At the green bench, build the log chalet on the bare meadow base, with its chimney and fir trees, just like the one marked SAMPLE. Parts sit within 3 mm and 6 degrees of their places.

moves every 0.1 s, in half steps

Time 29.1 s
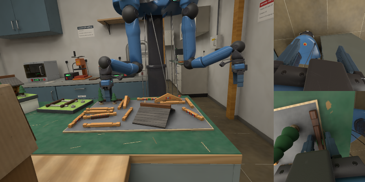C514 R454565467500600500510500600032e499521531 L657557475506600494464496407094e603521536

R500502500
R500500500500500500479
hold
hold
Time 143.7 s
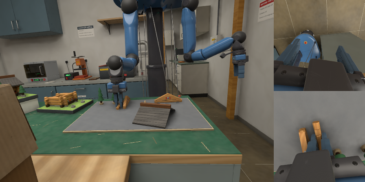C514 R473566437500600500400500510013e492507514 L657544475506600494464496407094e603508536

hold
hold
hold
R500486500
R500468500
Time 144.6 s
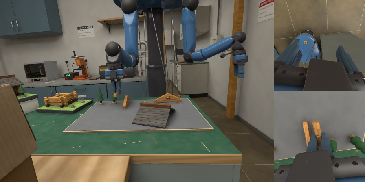C514 R471546437499600494400499510013e492507515 L657544475506600494464496407094e603508536

R448414507489502505500
R426430511490504506500
R408458515494506506500
R397484520499506506500
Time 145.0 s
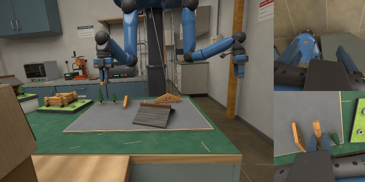C514 R453533440495599488401496513013e489507513 L657544475506600494464496407094e603508536

R393504522504506502500
R395514521509506499500
R396518523511506498500
R397518524511506495500
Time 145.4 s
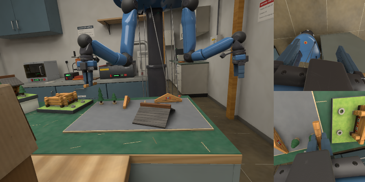C514 R430536445496600494402497517013e481505507 L657544475506600494464496407094e603508536

R397518524510506494500
R396516525510504494500
R394516524507504496500
R395518521503506501500
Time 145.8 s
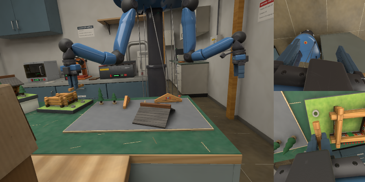C514 R407540450501600500402501521013e468501501 L657544475506600494464496407094e603508536

R395518521501506502500
R395516521499506503500
R394516519499506503500
R397518520500506500500
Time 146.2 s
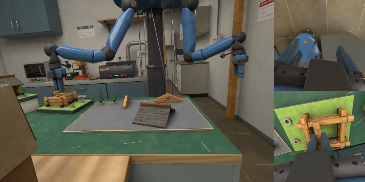C514 R384544455501600500403501525013e453494498 L657544475506600494464496407094e603508536

R412518517500504500500
R430516513499504503500
R453512508
R475508506
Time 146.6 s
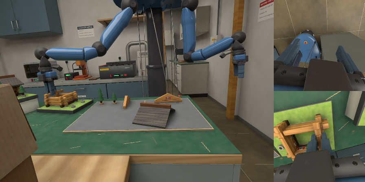C514 R371547457500600500404500528013e441485496 L657544475506600494464496407094e603508536

R491504501
R497502499
R500500500
hold
hold
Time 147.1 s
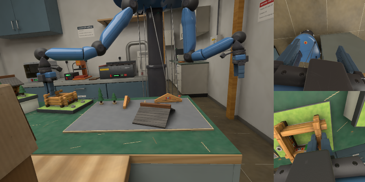C514 R370547458500600500404500528013e440484495 L657544475506600494464496407094e603508536

R502504499
R501506497
R501508497
R500508500
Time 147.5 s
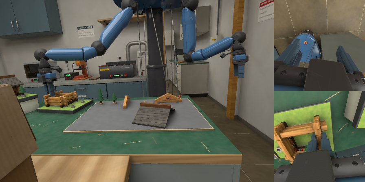C514 R370549457500600500404500528013e440484495 L657544475506600494464496407094e603508536

R500510500
R500510500
R501508502
hold
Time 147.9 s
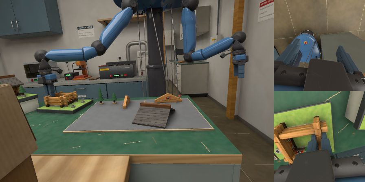C514 R370550457500600500404500528013e440484495 L657544475506600494464496407094e603508536

hold
R500500500
hold
hold
hold
R500500500500500500513
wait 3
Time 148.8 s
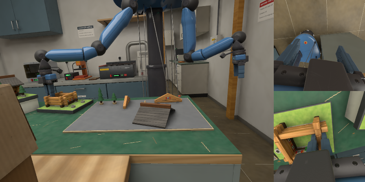C514 R370550457500600500404500528015e440484495 L657544475506600494464496407094e603508536

hold
hold
R500496500
R500484500
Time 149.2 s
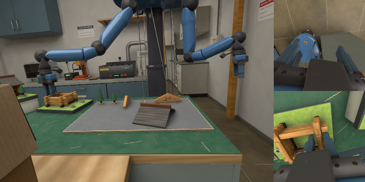C514 R370550457500600500404500528026e440484495 L657544475506600494464496407094e603508536

R510470496500502500500
R531458485500508500500
R553456472500512500500
R574468460500518500500
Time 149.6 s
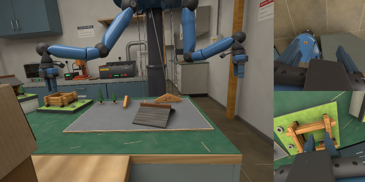C514 R378541453499600499406500534026e445487495 L657544475506600494464496407094e603508536

R592482454502522499506
R599494455501522497500
R600502456499522498500
R602506460500522500500
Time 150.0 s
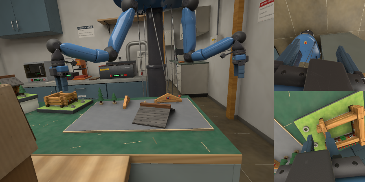C514 R400540442499600500413500550032e458495494 L657544475506600494464496407094e603508536

R601506462500524500500
R603506464499524498500
R605506467501522497500
R605506472501522497500
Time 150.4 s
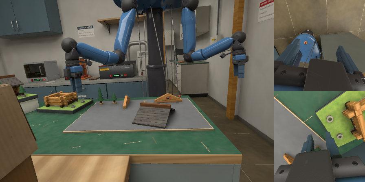C514 R423541435499600500424500564032e470500495 L657544475506600494464496407094e603508536

R604506475499524498500
R606506476499524498500
R606504481500524500500
R606504485500524500500
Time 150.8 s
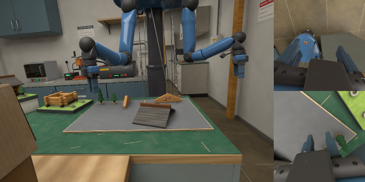C514 R443542430499600500435499576032e481503498 L657544475506600494464496407094e603508536

R606506488499524498500
R608506491499524498500
R608506496501524497500
R608504499501524497500
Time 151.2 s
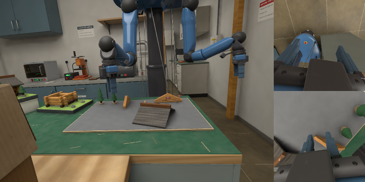C514 R470544428500600500453500588032e489505503 L657544475506600494464496407094e603508536

R607504501499524498500
R606506504499524498500
R607506509500522500500
R608504510500522500500
